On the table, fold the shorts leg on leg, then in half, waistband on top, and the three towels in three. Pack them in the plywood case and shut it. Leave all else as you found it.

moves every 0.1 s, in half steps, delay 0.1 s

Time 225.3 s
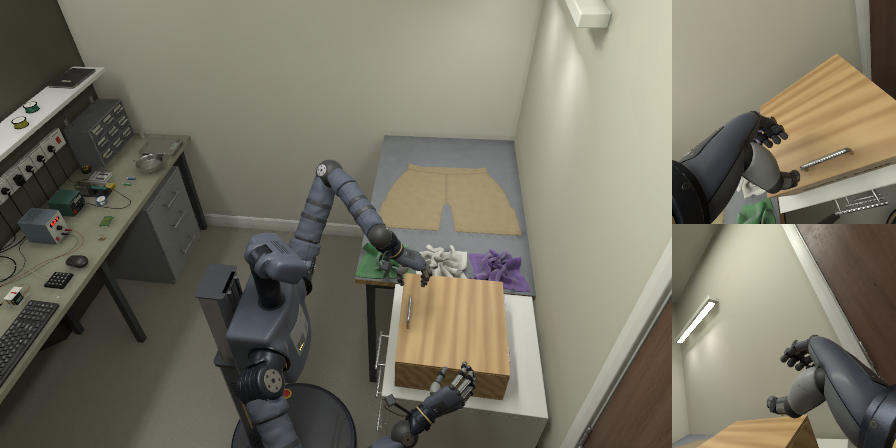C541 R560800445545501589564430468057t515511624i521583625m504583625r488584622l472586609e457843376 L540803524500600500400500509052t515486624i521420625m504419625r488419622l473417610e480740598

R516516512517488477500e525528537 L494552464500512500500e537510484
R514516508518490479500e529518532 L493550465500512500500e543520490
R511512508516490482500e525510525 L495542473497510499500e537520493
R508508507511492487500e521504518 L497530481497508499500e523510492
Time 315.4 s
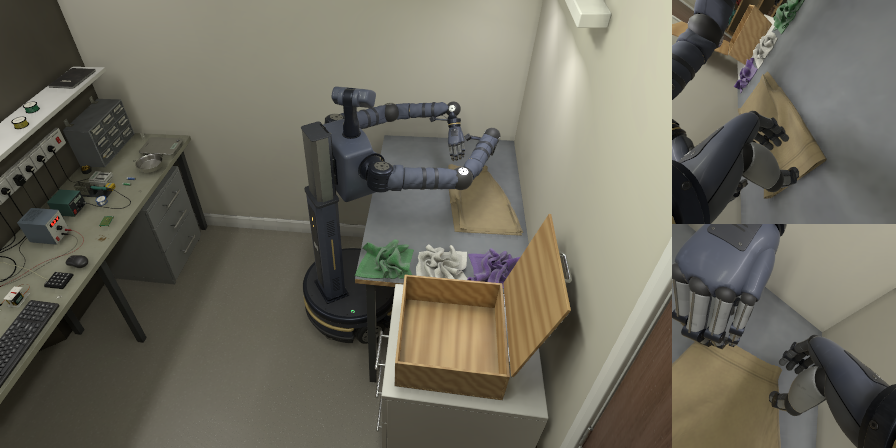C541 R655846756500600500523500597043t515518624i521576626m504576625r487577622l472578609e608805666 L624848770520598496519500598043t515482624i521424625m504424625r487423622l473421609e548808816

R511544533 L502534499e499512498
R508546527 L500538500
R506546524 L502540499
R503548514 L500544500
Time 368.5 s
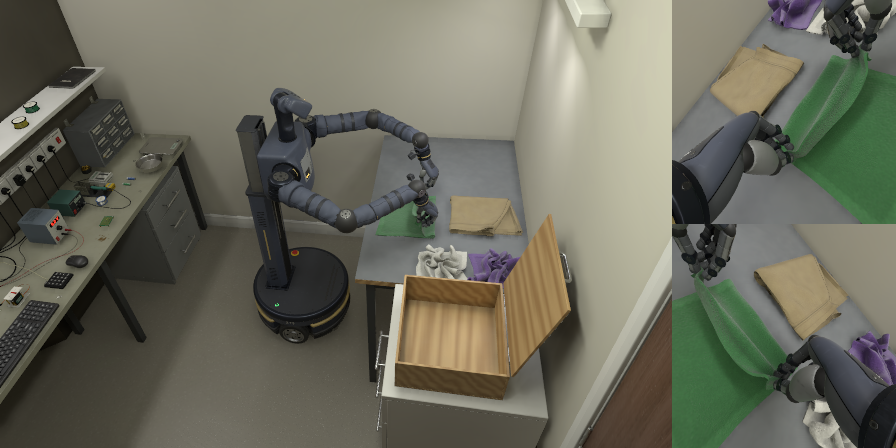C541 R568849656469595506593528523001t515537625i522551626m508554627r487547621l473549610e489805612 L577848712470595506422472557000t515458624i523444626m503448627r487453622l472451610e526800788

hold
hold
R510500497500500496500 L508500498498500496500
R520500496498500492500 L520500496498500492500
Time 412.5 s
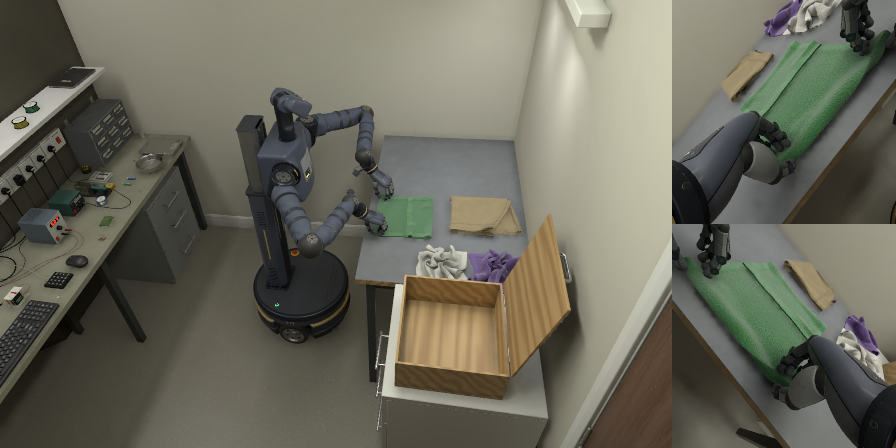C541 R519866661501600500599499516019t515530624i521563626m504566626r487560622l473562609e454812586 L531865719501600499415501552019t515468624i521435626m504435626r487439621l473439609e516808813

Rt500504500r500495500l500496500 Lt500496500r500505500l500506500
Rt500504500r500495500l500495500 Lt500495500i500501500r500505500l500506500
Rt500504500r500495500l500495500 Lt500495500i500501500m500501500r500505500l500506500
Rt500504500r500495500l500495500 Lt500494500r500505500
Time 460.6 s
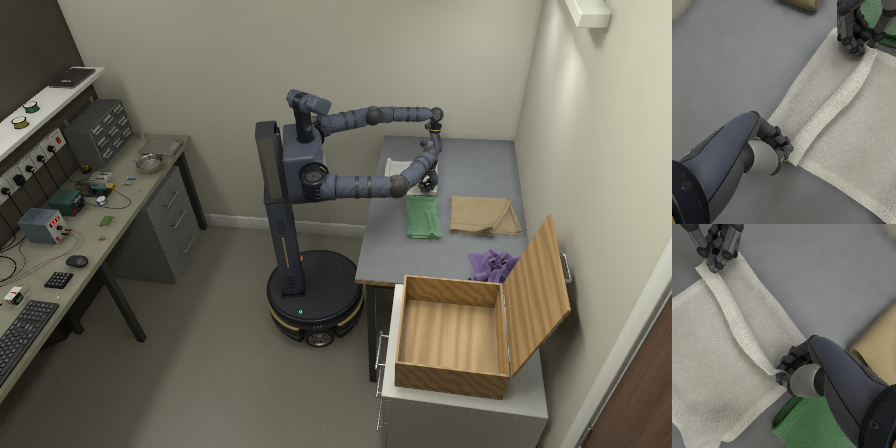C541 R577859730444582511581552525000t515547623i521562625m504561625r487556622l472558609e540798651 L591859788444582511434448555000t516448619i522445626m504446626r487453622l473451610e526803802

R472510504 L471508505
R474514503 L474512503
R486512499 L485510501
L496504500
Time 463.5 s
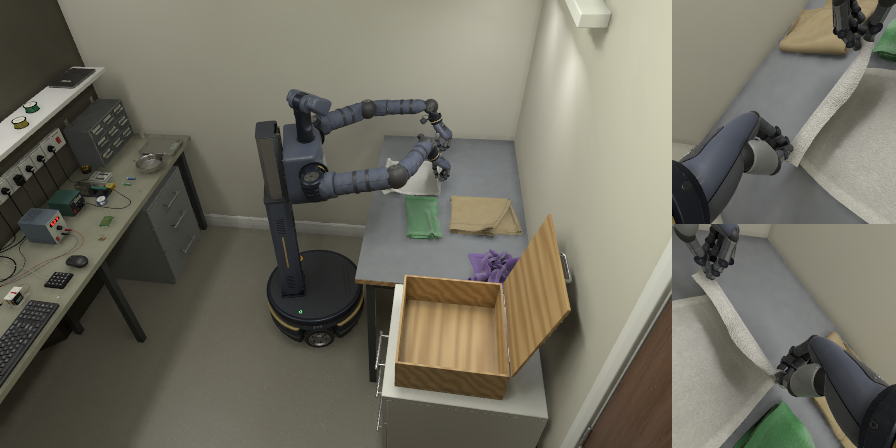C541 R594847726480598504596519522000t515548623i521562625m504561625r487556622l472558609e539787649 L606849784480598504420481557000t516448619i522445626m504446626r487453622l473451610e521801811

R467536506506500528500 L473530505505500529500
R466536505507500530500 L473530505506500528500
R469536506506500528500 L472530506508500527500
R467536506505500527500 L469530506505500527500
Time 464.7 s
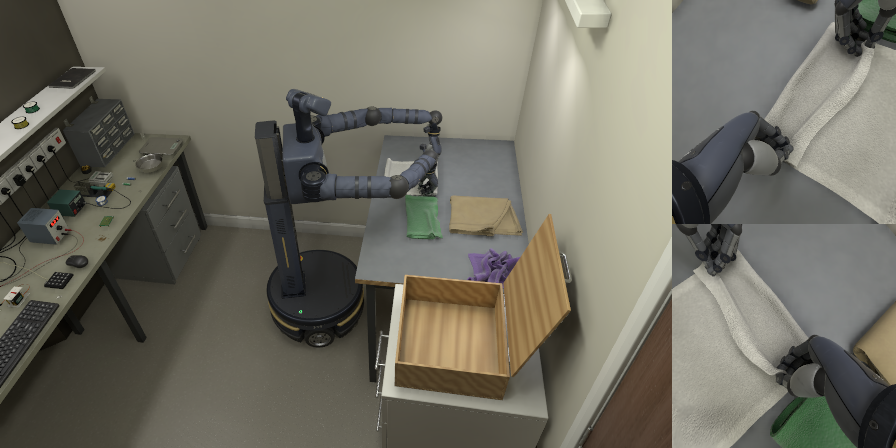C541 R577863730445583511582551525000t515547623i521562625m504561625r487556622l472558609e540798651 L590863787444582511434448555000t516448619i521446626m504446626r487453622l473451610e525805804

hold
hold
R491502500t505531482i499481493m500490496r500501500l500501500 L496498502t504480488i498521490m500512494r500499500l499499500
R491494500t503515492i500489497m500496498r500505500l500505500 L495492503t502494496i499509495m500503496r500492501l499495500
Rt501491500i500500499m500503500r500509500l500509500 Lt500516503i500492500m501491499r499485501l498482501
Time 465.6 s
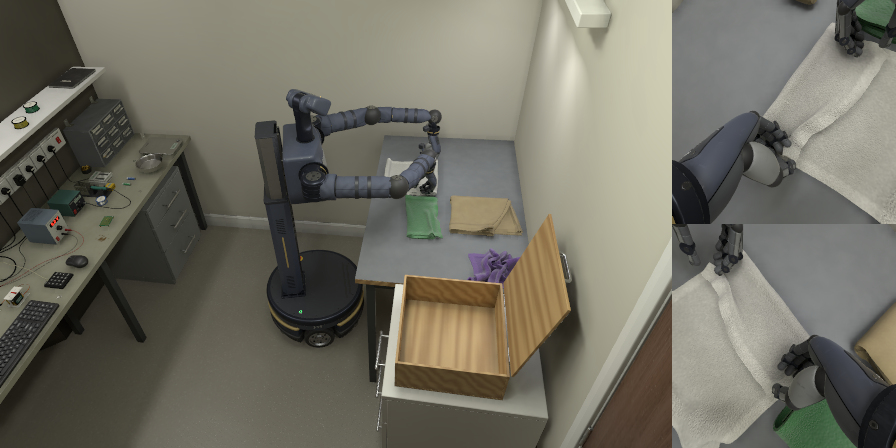C541 R575862730444582511582552525025t515527624i521568625m504566624r488566621l473569609e540798650 L589862788444582511434448555024t515473624i522435625m504434624r488435622l472433610e524804805

Rr500505500 Lt500499500m501494501
Rt500501500i500499500m500504501 L502502499l500499500
Rr500504501 Li499496501
Lm500497501
Rm500504502 Li499497501m500498501
Li499498501
Lm500499501
Rm499503501r499503501 Li499498501
R502502499t500496500i500504500m499508501r499507501l500505500 L502502499t500505500i499493500m500494501r500495500l500495500
R494494501500500496500t500495500i500506500m499510501r499510501l500506500 L494494501500500496500t500506500i499491500m500492501r500493500l500494500
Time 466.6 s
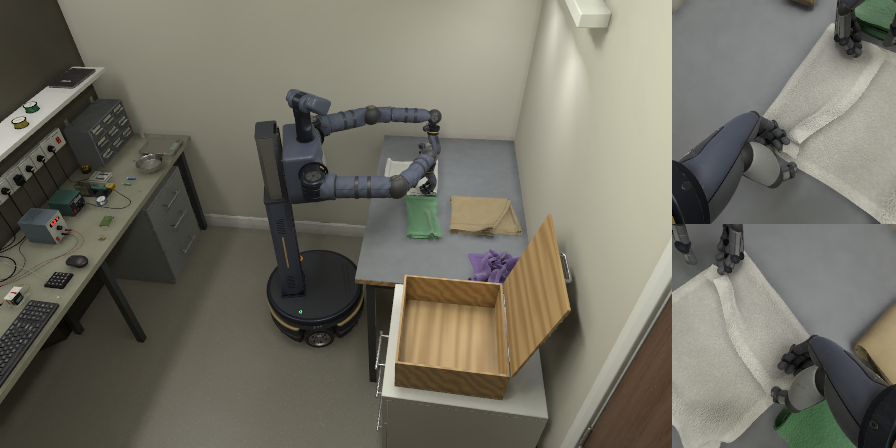C541 R575862730444582511582552525028t515525624i521568625m504568625r488569621l473571609e540798650 L589862788444582511434448555029t515475624i521431626m504430625r488432621l472430609e524804805

R485484501497500490500m500511500r500510501 L484484504500500491500i499490500m500492501
R471472505496500484500r500508501 L470474507496500484500m501494501
R458462507497498477500 L456464510495500478500i500496500m501497500
R451458506495498473500m500497500r500497499 L447458511495500473500i500499500m501500500
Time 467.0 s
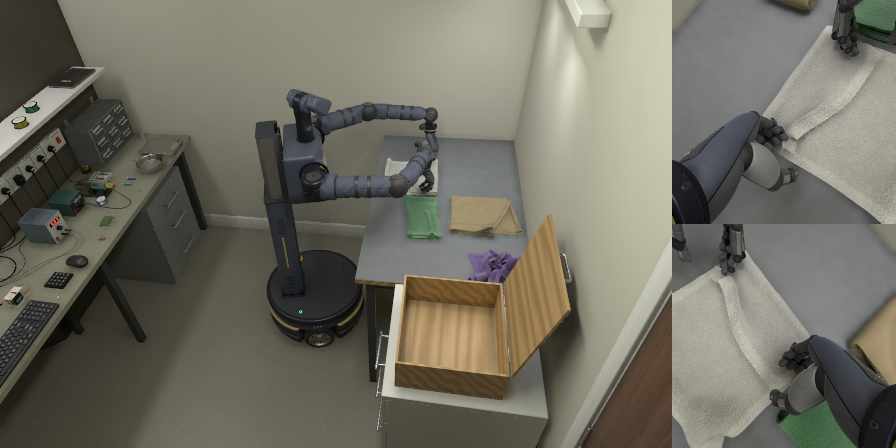C541 R571858731452587510586545524041t515520624i521574625m504579626r487580622l473576609e539792646 L585858789452587510430455555044t515480624i520421625m504421626r488425621l472424609e514803821

R451460502495500473500m500495500r500495499 L443458508495500473500i500501500
R453466501496500475500m500495500r500495499 L442464506493500474500i500502500m500503499
R453470501496500475500 L441470505493502474500i500503500m500503499
R447474504494500476500 L441474505494502476500i500503500m500504499e417492557
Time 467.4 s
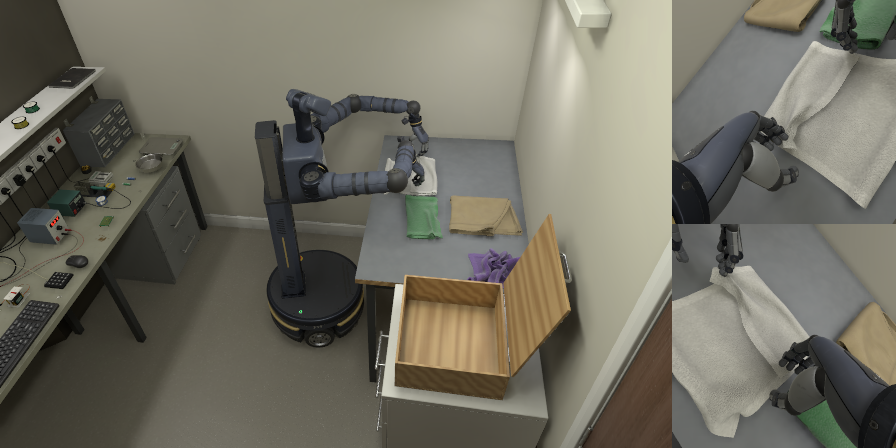C541 R562851731468595507593530523039t515520624i521574625m504575626r487576621l473576609e538784643 L575851791468595507423470556044t515480624i521422625m504422626r488425621l472424609e501801835

R444478506495500478500 L439478506495500478500i500503500e419492548
R440482507495500478500 L438482507494500481500m501503499e418494542
R438486507494500481500 L438486507494500481500
R447488508496500484500 L448488505496500484500i500501500m500502500
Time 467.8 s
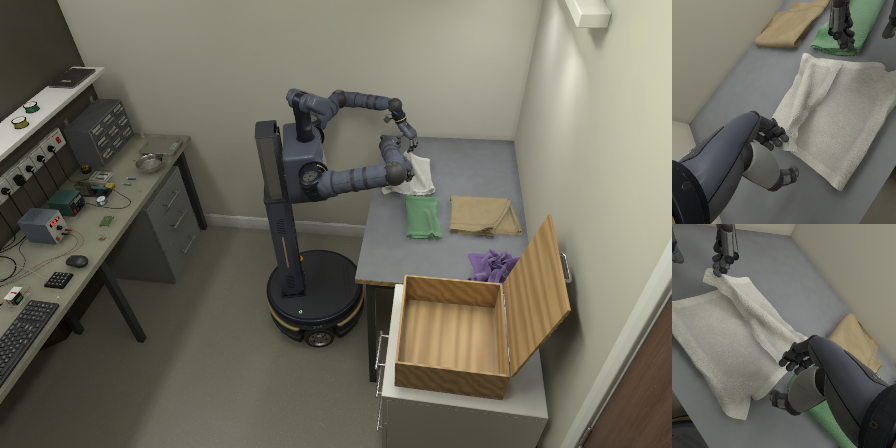C541 R551846732486599503597513522039t515520624i521574625m504574625r487575621l473576609e537776645 L563846792485599503419486558040t515480624i521425625m504425625r488425621l472424609e483800846

R460494506498500488500e495480523 L461494503498500488500
R480498502 L480498502
R495500498
hold
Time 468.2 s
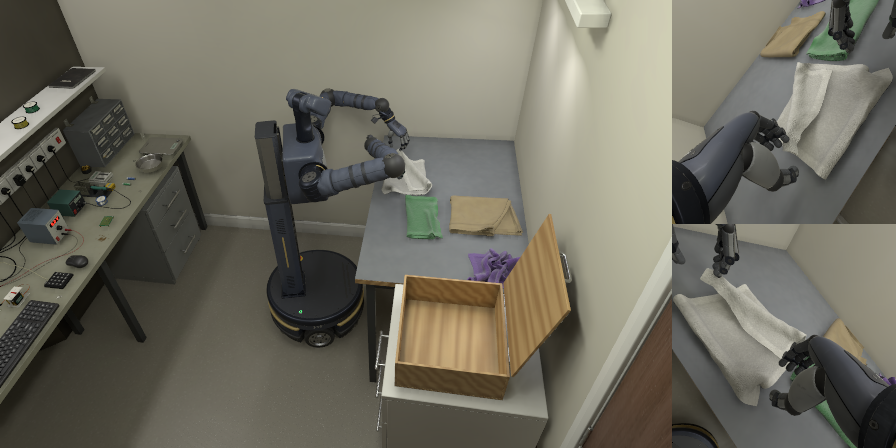C541 R543844733495600501597504522039t515520624i521574625m504574625r487575621l473576609e536772650 L554844793495600501418496558039t515480624i521426625m504427625r488425621l472424609e471800850

hold
L499500498m500499500
hold
hold
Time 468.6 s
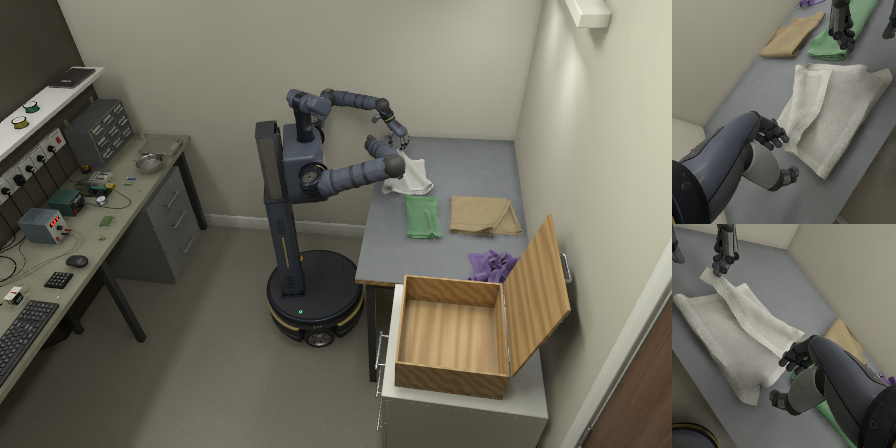C541 R543844733495600501597505522039t515520624i521574625m504574625r487575621l473576609e536772650 L555844792495600501418495558039t515480624i521426625m504426625r488425621l472424609e471800850

R500500500
hold
hold
hold
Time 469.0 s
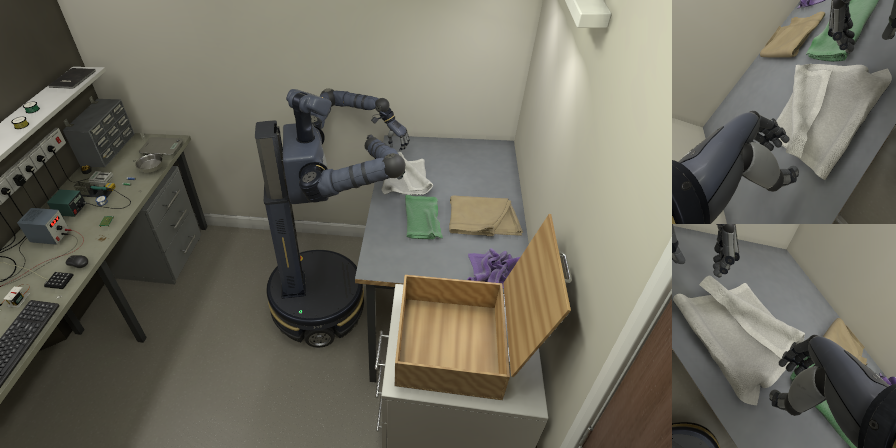C541 R543844733495600501597505522039t515520624i521574625m504574625r487575621l473576609e536772650 L555844792495600501419495558039t515480624i521426625m504426625r488425621l472424609e471800850

hold
hold
hold
hold
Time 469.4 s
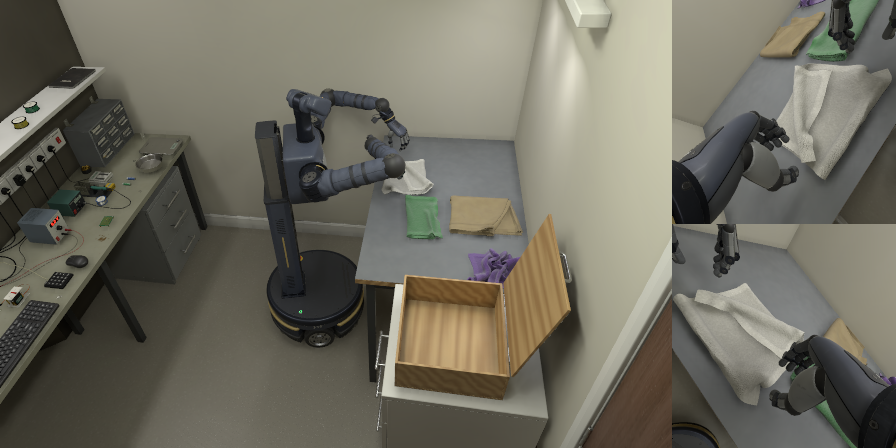C541 R543844733495600501597505522039t515520624i521574625m504574625r487575621l473576609e536772650 L555844792495600501418495558039t515480624i521426625m504426625r488425621l472424609e471800850

hold
hold
hold
R504502500499498498500 L500502500500494500500
R512504500499496498500 L500504500499486498500
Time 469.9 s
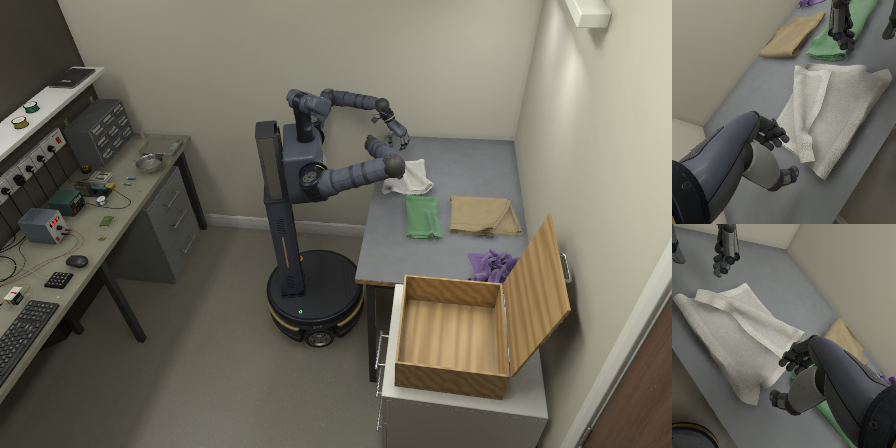C541 R543844733495600501597505522039t515520624i521574625m504574625r487575621l473576609e536772650 L555844792495600501418495557039t515480624i521426625m504426625r488425621l472424609e471800850

R517506502499494498500 L499506498499478498500
R523508501499492498500 L501508497501472497500
R526508502500492500500 L501508497502470499500
R524508503502492499500 L500508496500470500500e503492501
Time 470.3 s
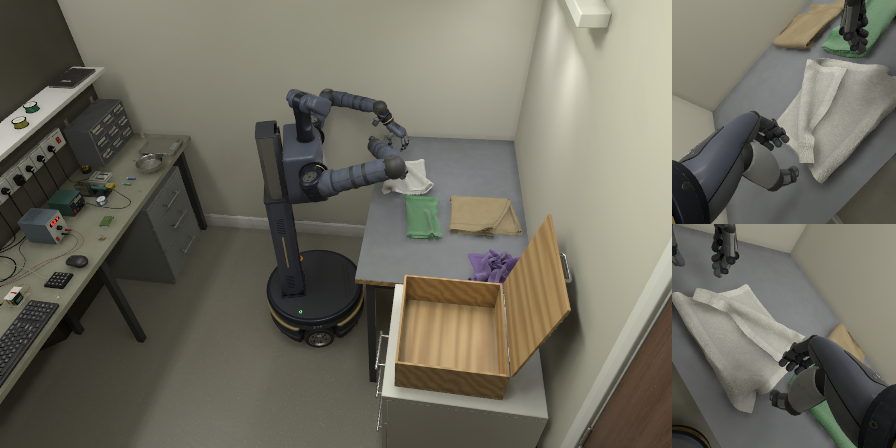C541 R548846733496600500596504528039t515520624i521574625m504574625r487575621l473576609e537774649 L555846792496600500408496539039t515480624i521426625m504426625r488425621l472424609e471801850

R524510503501492497500 L500508496499470498500e502494499
R524510503501492497500 L501508497501470497500
R524508503499492498500 L499508498502470499500
R524508503499492498500 L499510498502470499500
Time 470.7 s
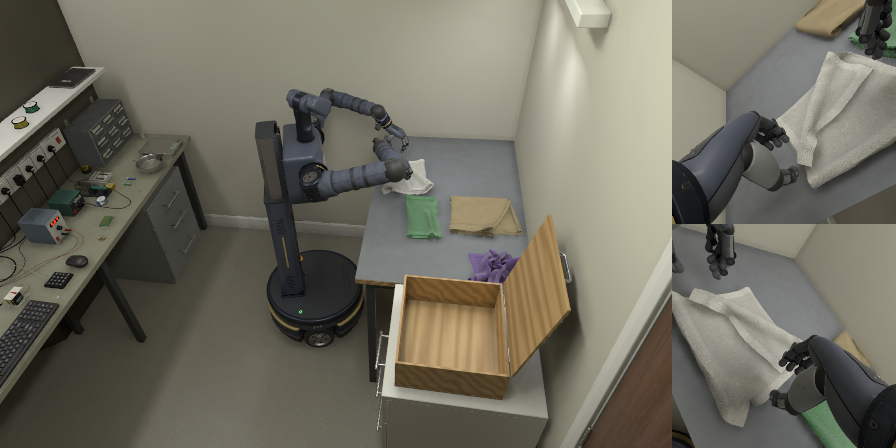C541 R552848734497600500594503533039t515520624i521574625m504574625r487575621l473576609e537775648 L555848792497600500402497521039t515480624i521426625m504426625r488425621l472424609e471800850

R526508502502492499500 L500510496500470500500
R526508502502492499500 L500508496499468498500
R524508503499492498500 L500508496501468497500
R524510503499492498500e501504502 L501508497502470499500
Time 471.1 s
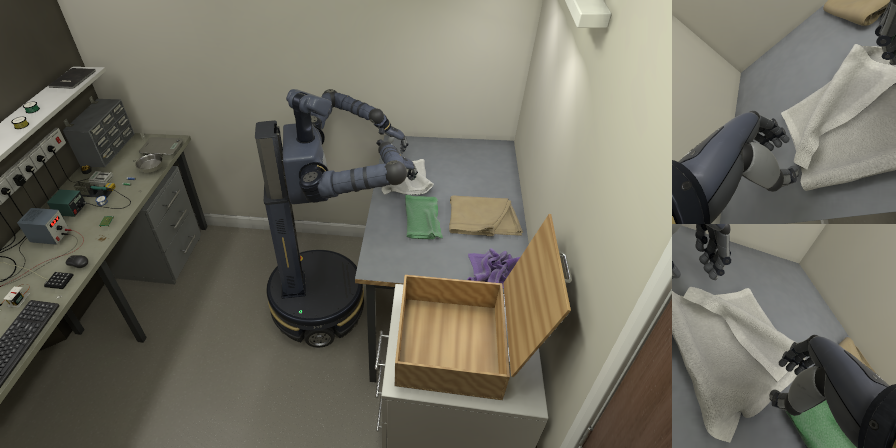C541 R558850735498600500592502539039t515520624i521574625m504574625r487575621l473576609e537778647 L555850791498600499400498497039t515480624i521426625m504426625r488425621l472424609e474801849

R524510503501492497500e501504497 L501510497500470500500
R524508503501492497500e501506497 L501510497502470499500
R524508503500492500500e502508499 L498508496502470499500
R524508503500492500500 L498508496500470500500
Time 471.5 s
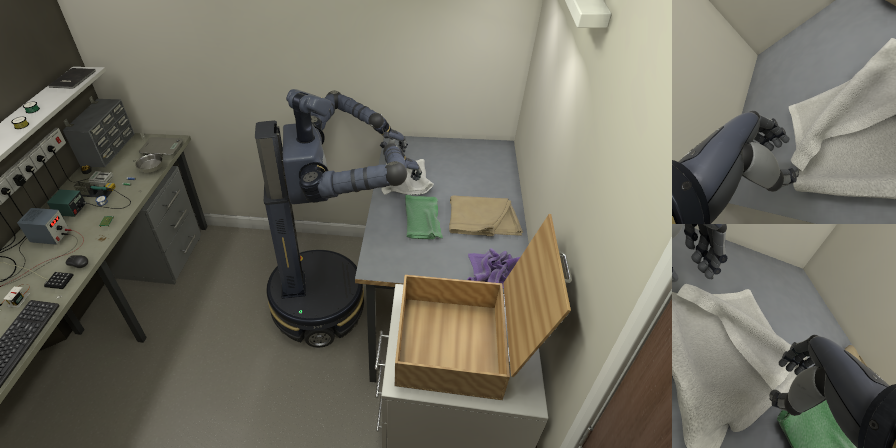C541 R564852735499600500589501545039t515520624i521574625m504574625r487575621l473576609e538779647 L555852790499600500404499472039t515480624i521426625m504426625r488425621l472424609e480803847

R524508503501492497500 L500508496500470500500
R524508503501492497500 L501508497501470497500
R519508501500492500500 L501508497502476499500
R514506501 L499506498502484499500
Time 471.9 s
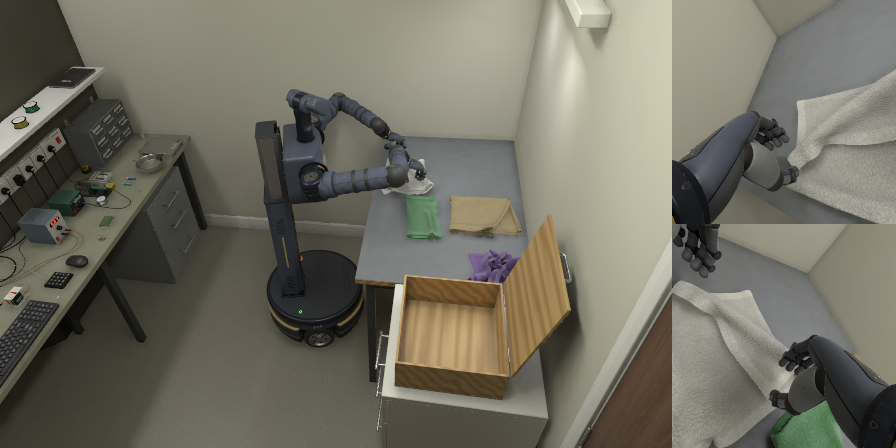C541 R569854736500600500587500550039t515520624i521574625m504574625r487575621l473576609e538781646 L555853790500600500411500454039t515480624i521426625m504426625r488425621l472424609e484804845

R507502501501498497500 L499502498500492500500
hold
R499498498500500500500
hold
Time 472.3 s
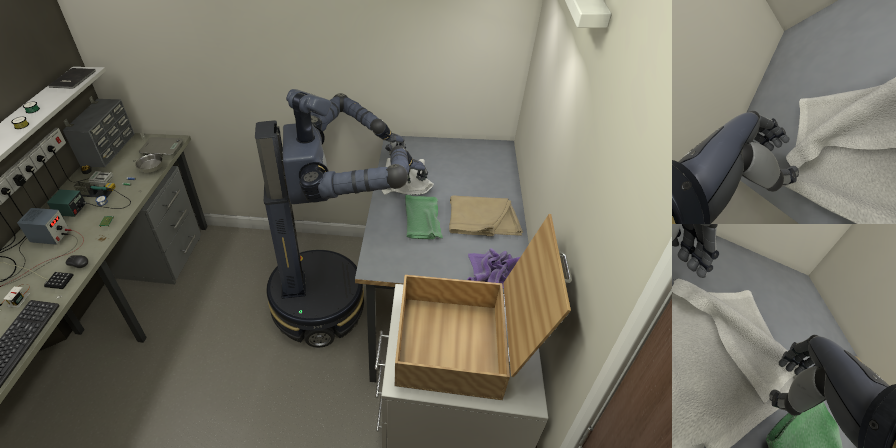C541 R570854736501600500586499551039t515520624i521574625m504574625r487575621l473576609e538782646 L555854790500600500414500449039t515480624i521426625m504426625r488425621l472424609e487805844

R500500500
L500500500
R500508500 L500506500
R502514499 L500514500
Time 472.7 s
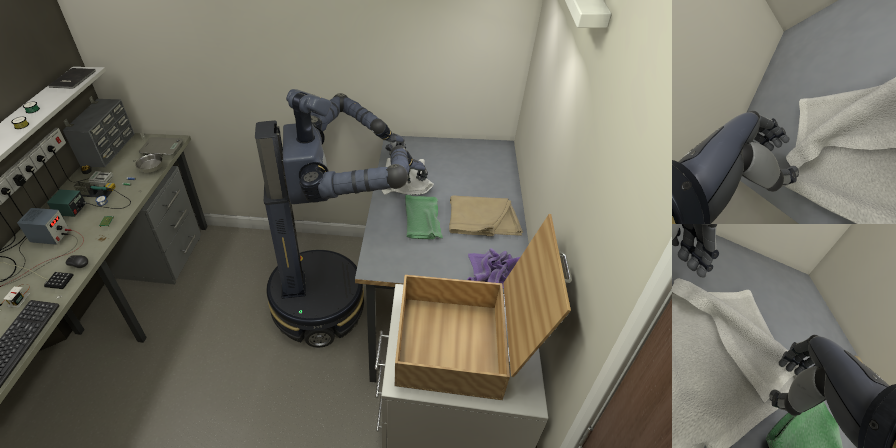C541 R570854736500600500586500551039t515520624i521574625m504574625r487575621l473576609e538782646 L555854790500600500414500449039t515480624i521426625m504426625r488425621l472424609e487805844

R502524499 L502524499
R502532499 L504530500e504502498
R501536497 L504532500e506506494
R501534497 L504530498e504512495
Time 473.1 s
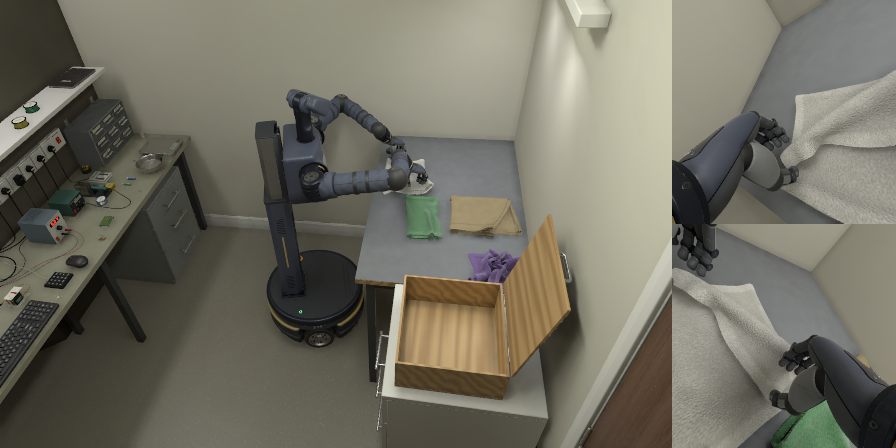C541 R570860736500600500586500551039t515520624i521574625m504574625r487575621l473576609e539785647 L556860790500600500414500449039t515480624i521426625m504426625r488425621l472424609e487806843

R501528497 L499526498e503510496
R502518499 L500518500
R500508500
L500504500
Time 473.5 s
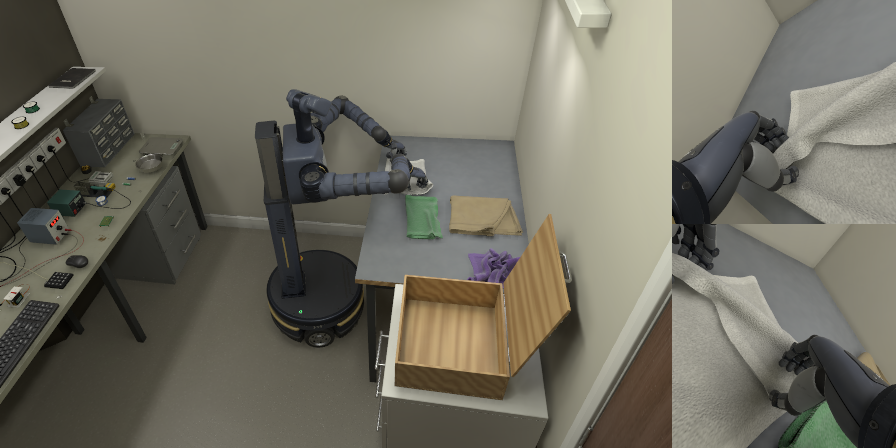C541 R571865736500600500586500551039t515520624i521573625m504573625r487575621l473576609e539789647 L556864789500600500414500449039t515480624i521426625m504426625r488425621l472424609e487808843

hold
Rt500500501
Rt500503500i500497500m500496500r500496500l500496500 Lt500496500i500504500m500504500r500504500l500504500
Rt500504500i500496500m500495500r500495500l500495500 Li500505500m500505500r500505500
Rt500505500i500496500m500495500l500495500 Lt500496500i500505500m500505500l500504500
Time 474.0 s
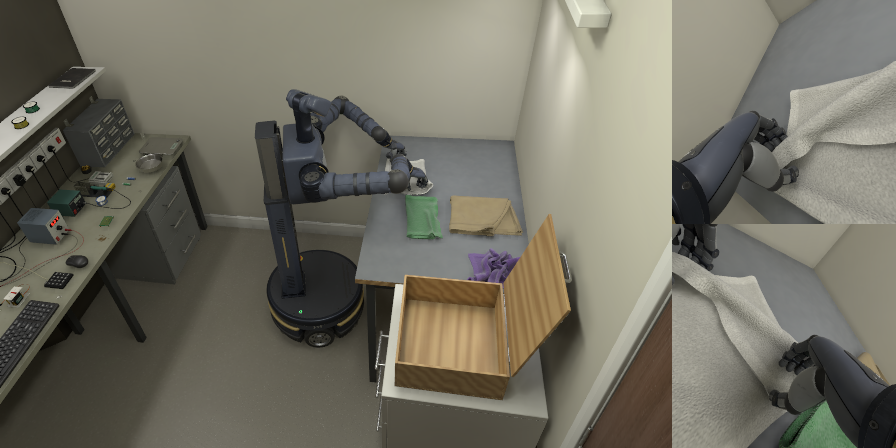C541 R571865736501600500586499551037t515520624i521572625m504572625r487572621l473574609e539789647 L556865789500600500414500449035t515479624i521428626m504428625r488427621l472426609e487808843

R499504498t500505500i500496500m500495500r500496500l500495500 Lt500496500i500506500m500505500r500505500l500505500
Rt500505500i500496500m500495500r500496500l500495500 Li500506500m500505500r500505500l500505500
Rt500505500i500495500m500494500r500496500l500495500 Lt500496500i500506500m500505500r500505500l500505500
Rt500506500i500495500m500494500r500496500l500495500 Lt500496500i500507499m500505500r500505500l500505500
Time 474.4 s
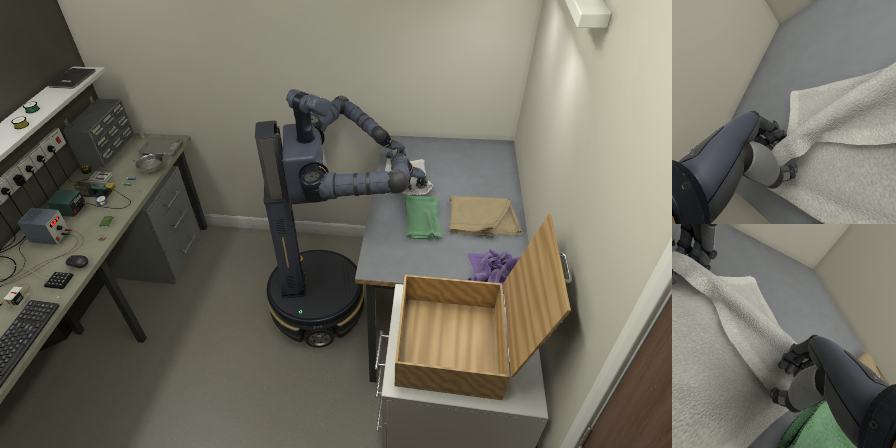C541 R571865736501600500586499551029t515524625i521569625m504568626r487568621l473568609e539789647 L556865789500600500414500449026t515475624i521433626m504434625r488433621l473431609e487808843

Rt500506500i500494500m500494500r500496500l500495500 Lt500496500i500507499m500505500r500505500l500506500
Rt500506500i500494500m500493499r500496500l500495500 Lt500496500i500506500m500505500r500505500l500506500
Rt500507500i500494500m500492499r500496500l500495500 Lt499496500i500505500m500505500r500505500l500506500
Rt500507500i500493500m500493499r500496500l500495500 Lt499496500i500506500m500505500r500505500l500506500
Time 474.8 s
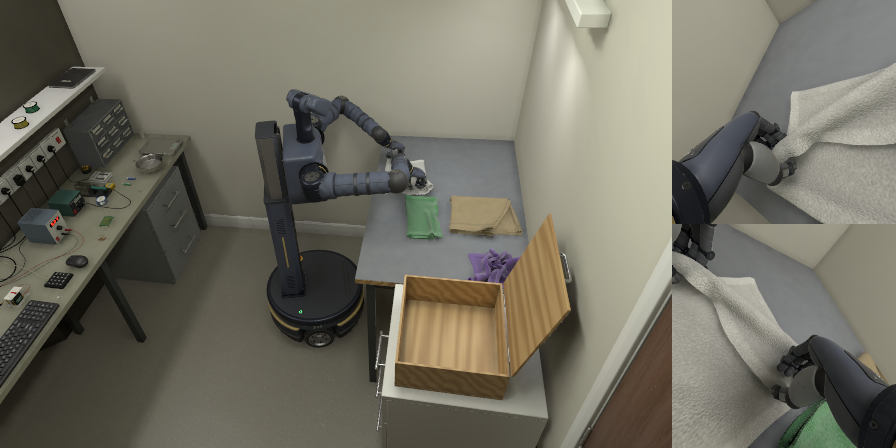C541 R571865736501600500586499551018t515530625i521563626m504563626r487562621l473561609e539789647 L556865789500600500414500449014t516469624i521441626m504441625r488440621l472439610e487808843

Rt500508499i500493499m500493499r500495500l500495500 Lt500496500i500507499m500505500r500505500l500506500
Rt500509499i500492499m500494499r500495500l500495500 Lt500495500i500507499m500505500r500505500l500506500
Rt500508499i500493499m500494499r500495500l500495500 Lt500495500i500506499m500505500r500505500l500506500
Rt500508499i500494500m500494500r500495500l500495500 Lt500495500i500506499m500506500r500505500l500505500
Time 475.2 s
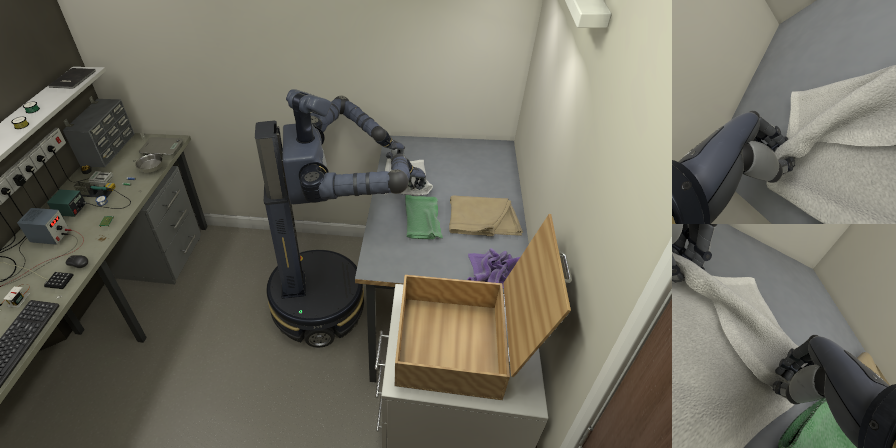C541 R571865736501600500586499551006t515535625i521557626m504556626r487557621l473556609e539789647 L556865789500600500414500449004t515465624i521447626m504446626r488445622l472446610e487808843

Rt500503499i500493499m500494500r500495500l500495500 Lt500493500m500506500r500505500
Ri500497499m501495499r500495500 Lt501490497i499505498m500504498r500505500
Rt502522493i499489496m501494497r500495500 Lt502474490i498514494m501509495
Rt504536485i498482492m501491495 Lt505460481i497522490m501513493
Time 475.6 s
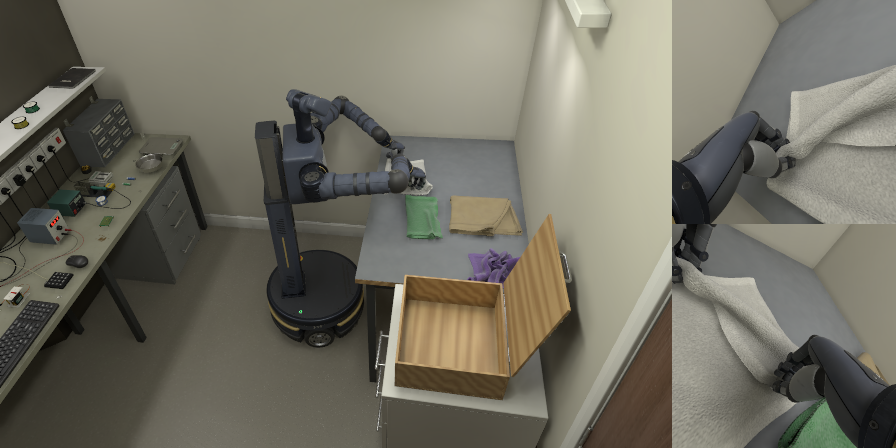C541 R571865736501600500586499551004t515534626i522553626m503553627r487551622l472550609e539789647 L556865790500600500414500449002t515465626i522448626m504449627r488452622l472451610e487808843

Rt506546476i497476488m501488493 Lt506457477i497524488m501515492
Li497524488m502514492
hold
hold
